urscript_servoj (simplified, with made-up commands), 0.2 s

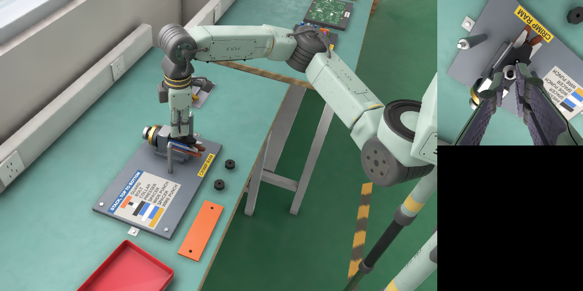R joints 42 98 -77 97 -80 101 -166, 737 64 125, 0 0 -100, -68 73 0, 15. Torso joints 614. Base. Camera 344 685 806, 28 -64 -71, -89 -46 6
servoj([0.7292, 1.7144, -1.3473, 1.6846, -1.4016, 1.7699, -2.9009])
rq_move(224)
set_torso([0.614])
set_base([0.000, 0.000, 0.0000])

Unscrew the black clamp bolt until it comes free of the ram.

servoj([0.7294, 1.7146, -1.3471, 1.6847, -1.4015, 1.7699, -2.8995])
rq_move(204)
